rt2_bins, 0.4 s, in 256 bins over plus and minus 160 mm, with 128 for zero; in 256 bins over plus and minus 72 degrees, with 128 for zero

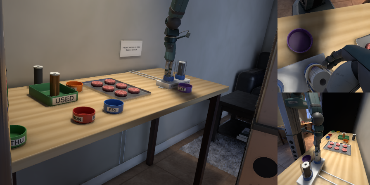R 412 -438 112, 15 -58 -80, -20 77 -60, 85, tips 15 -3 124, 21 97 125, 4 97 125. Camera -28 836 361, 41 -86 -30, -88 -46 11

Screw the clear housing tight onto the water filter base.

0 128 128 128 128 128 128 55 128 132 128 128 123 128 128 124 128
